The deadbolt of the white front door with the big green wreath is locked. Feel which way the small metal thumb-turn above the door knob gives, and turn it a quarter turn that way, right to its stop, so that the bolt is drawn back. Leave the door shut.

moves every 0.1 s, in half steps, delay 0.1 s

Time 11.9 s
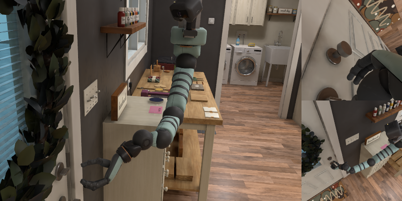C518 R447643470402494479503591460040t515520624i523574625m505575625r487575622l466575609e530621557

R490502498503498507500
hold
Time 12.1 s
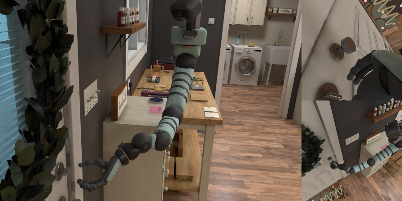C518 R445643469404488476498593462040t515520624i523574625m505575625r487575622l466575609e529620557

R501500502
hold
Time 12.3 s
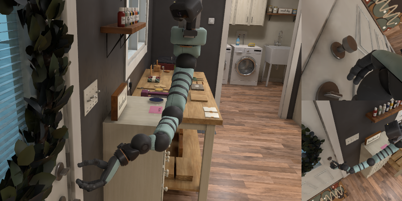C518 R444643469404487476497593463040t515520624i523574625m505575625r487575622l466575609e529620557

hold
R493500499503498501500i500498500m500498500r500498500l500498500
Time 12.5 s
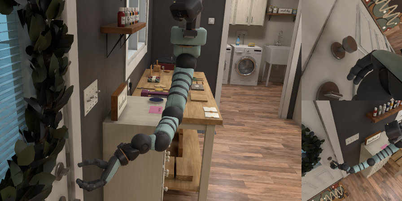C518 R444643469404487476497593462040t515520624i523574625m505575625r487575622l466575609e529620557

R484498498507496501500t500504500i500495500m500495500r500495500l501495500
R476496500512494502500m500495500r500495500l501495500
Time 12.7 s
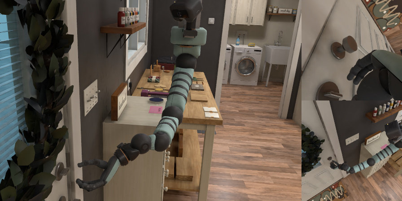C518 R444643469404487476497593463040t515520624i523574625m505575625r487574622l466575609e529620557

R471496497513494501500i500495500m500495500r500495500l501495500
R469498498513494501500t500503500i500495500m500495500r500495500l501495500
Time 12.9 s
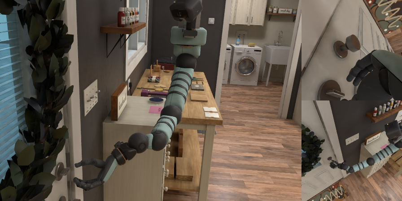C518 R441643469405488473497594467033t515522624i523570625m505571625r487570622l467571609e527619557

R467496499513494501500t500503500i500495500m500495500r500495500l501495500
R473498503513494499500t500503500i500495500m500495500r500495500l501495500
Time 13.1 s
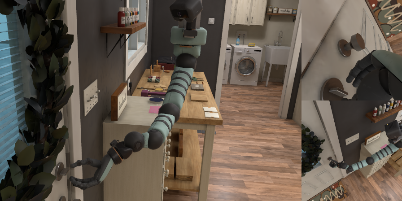C518 R438642468405489470498596472029t515524624i522567625m505568625r487567622l467568609e524616556

R478498501511494500500t500504500i500495500m500495500r500495500l501495500
R483500501507496501500i500495500m500495500r500494500l501495500
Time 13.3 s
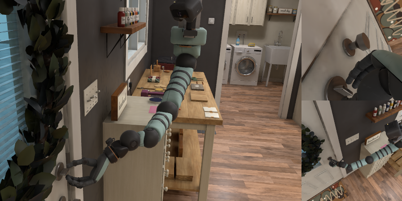C518 R435642468406491467498597477024t515526624i522564625m505564625r488564622l468565609e522614556

R487500501504498500500t500504500i499495500m500495500r500494500l501495500
Rt500504500i499495500m500495500r501494500l501495500
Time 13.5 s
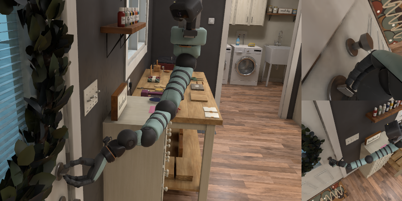C518 R433642468407491465498598480018t515528624i522561625m505561625r488561622l469562609e521613555

Rt500504500i499494500m500495500r501494500l501495500
Rt500504501i499494500m500500499r501494500l501495500
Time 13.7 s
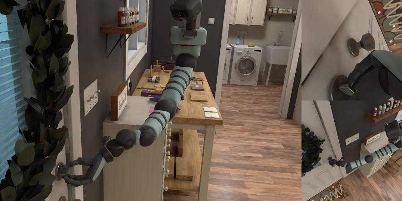C518 R432642468407492465498598481013t515530624i521558626m505559626r488557622l470559609e520612555

Rt499504500i499494499l501495500
Rt499505500i500499499
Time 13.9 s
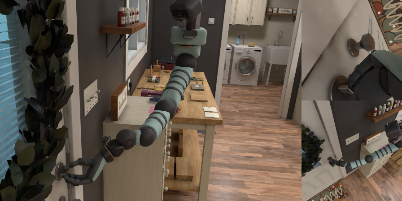C518 R432642468407492465499598481009t516532624i521555626m505558626r489554622l470555609e520612555

Rt500506499i500499499r500498499
R499498498492502501500t501508498i499494498m500499500r500497499l500499500
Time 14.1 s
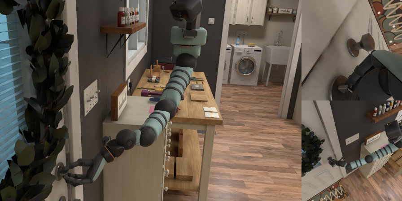C518 R432642468407492465499598481007t515534625i521554626m505558625r489552623l471553610e520612555

R499500498483504501500t503521492i499485494m500495498l500499500
R499502498474506500500t504532484i498477490m500490496
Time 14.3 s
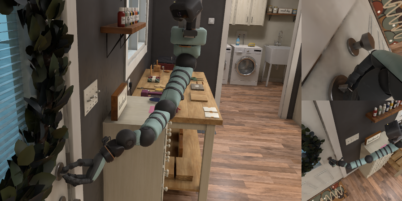C518 R432642468406491466498598479006t515536624i521555626m505559625r489552622l471552609e520613556

R499500498467508499500t505533483
R499502498464508498500t504525489i499482492m500493497
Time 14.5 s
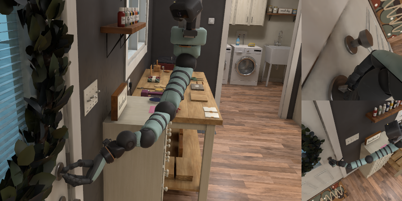C518 R432642468406488469498595469003t514537624i521554626m505558625r489551622l471551609e521616557

R499500498465508500500
R499500498471508499500
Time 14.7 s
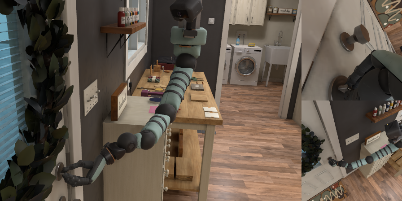C518 R432642468405485473497592460003t514538624i521554626m505558625r489551622l471551609e521619559

R500500500480506498500t505525489
R500500500489502500500t506528487i498480491m500492497
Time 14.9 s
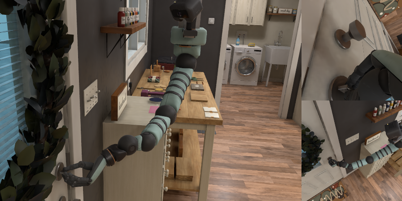C518 R432642468404482479496585447003t514537624i521553626m505558625r489551622l471551609e521620559

Rt505525489i499482492m500493497
Rt505528487i498480491m500492497
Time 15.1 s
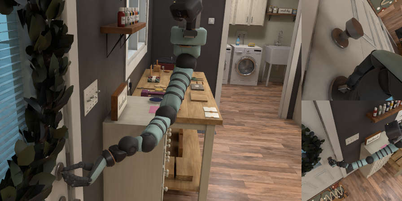C518 R432642468404482481496582443003t514538624i521554626m505558625r489551622l471551609e522621560

Rt505525489i499482492m500493497
hold
R500500500493502499500
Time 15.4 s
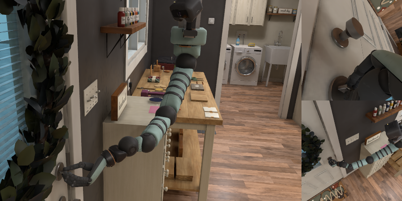C518 R432642468404481480496582443003t514538624i521554626m505558625r489551622l471551609e522621560

R500500500484504498500
R500500500477506497500
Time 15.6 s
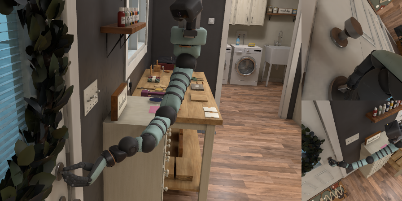C518 R432642468403481482496580440003t514537624i521554626m505558624r489551622l471551609e522621560

R500500500471508497500t505526488i498481491
R499500498468508496500t506530485i498479489m500492496
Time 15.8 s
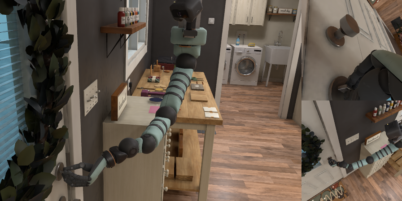C518 R432642468403481486495573432003t514538624i521554626m505558624r489550622l471551609e522622560

R499500498467508495500t507533483i498477489m500491496
R500500500466508493500t507532483i498478489
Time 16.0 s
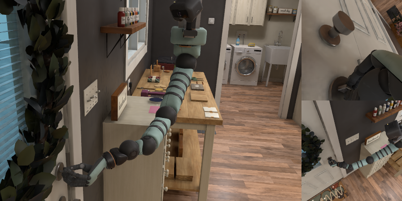C518 R432642468402481490494567426003t514538624i521553626m505558624r489550622l471551609e522622560

R500500500466506493500t506524489i499482492m500493498
R500500500466506493500
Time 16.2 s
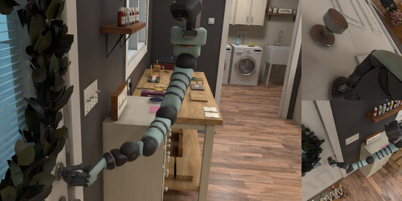C518 R432642468402483496494554416003t515538624i521554626m505558624r489550622l471551609e522622560

R500500500468506492500t506527487i498479490m500492497
R500500500467506490500t506531484i498477489m500491496
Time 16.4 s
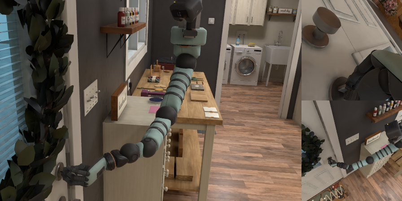C518 R432642468401486500493543410003t515538624i521554626m505558624r489550622l471551609e522622560

R500500500467504490500t507534482i498476488m500490496
R500500500467504490500
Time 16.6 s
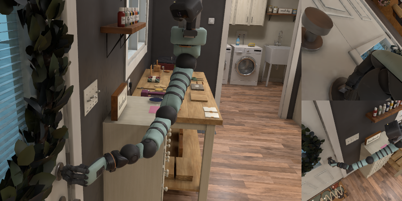C518 R432642468401490504493532405003t514538624i521554626m505558624r489550622l471551609e522621560

R501500502467504490500t507531484i498478489m500491496
R501498502467502490500t508532483i498477488
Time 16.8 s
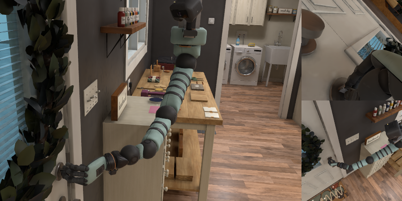C518 R432642468400494506493520402003t514538624i521554626m505558624r489550622l471551609e522621560

R501500502467502490500t507529486i498478489
R501500502467502488500t507532484i498476488
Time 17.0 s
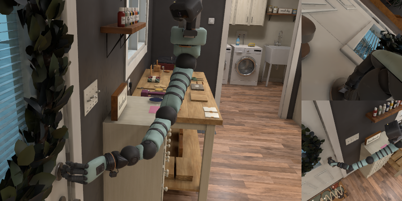C518 R432642468400498507493507401003t514538623i521554626m505558624r489550622l471551609e522622560

R501500502467500488500t508533482i498475487m500490495
R499500503467498488500m500490496
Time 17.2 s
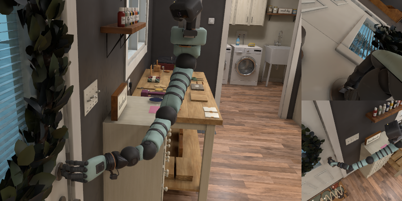C518 R432642468400504507493494400003t514538623i521554626m505558624r489550622l471551609e522622560

R499500503467498488500
R501500502467498490500
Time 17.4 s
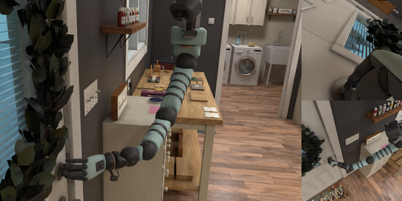C518 R432642468401509505493482402002t514539623i521554626m505558624r489550622l471551609e522623561

R501500502469496489500
R501500502474496490500
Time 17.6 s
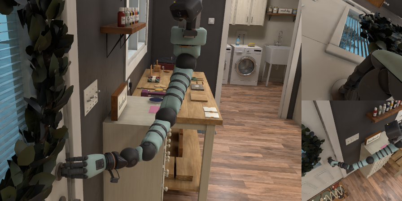C518 R432642468401513503493470405003t513539623i521553626m505559624r489550622l471551609e522624562

R501500502482498493500
R501500502489500496500t510532483m500487494
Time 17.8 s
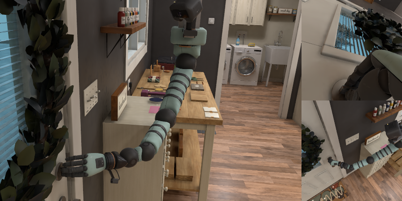C518 R432642468401516501494463407003t513539623i521553626m505560625r489550622l471551609e522626563

hold
hold
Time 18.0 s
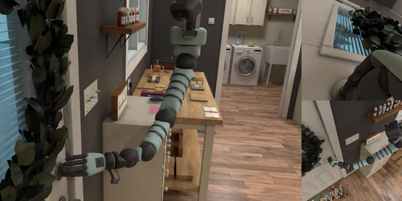C518 R432642468402517500493459409003t512539623i521553626m505560625r489550622l471551609e522626563

Rt509525489i498481491m500489496
Rt503509497i499494498m500496499
Rt500499500i500501500m500501500
Rr500501500l500501500
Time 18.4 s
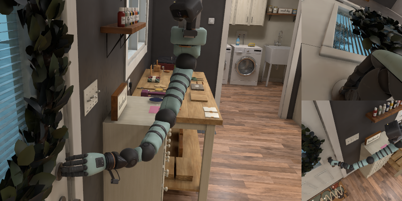C518 R432642468402517500493460409004t512538623i521554626m505561625r489550622l471551609e522626563

Rr500502500l500502500
Rt500499500i500500499m500500499r500502500
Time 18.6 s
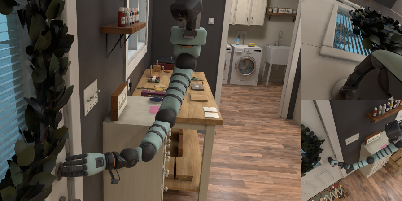C518 R432642468402518500493459409007t512537623i521556626m505563625r489550621l471552609e522626563

Rt500497500i500502500m500502500r500504500l499504500
Rt501493500i501509500m500506500r499506500l498507500
R500500500t502494501i501510499m500507500r499511500
